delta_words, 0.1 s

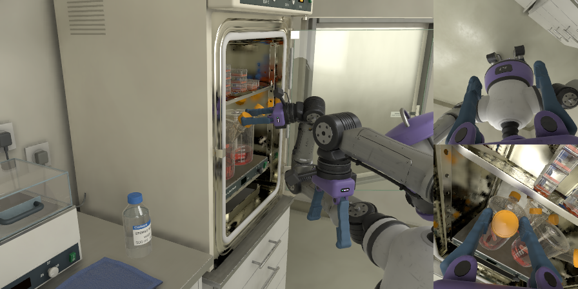R 101 278 1191, -94 16 31, 28 -20 94, 50. L 230 399 694, 0 100 0, -27 0 96, 100. Camera 607, 0 30 95, 100 1 0

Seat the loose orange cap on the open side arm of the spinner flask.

R right 0 tipaway 0 close 20 L right 0
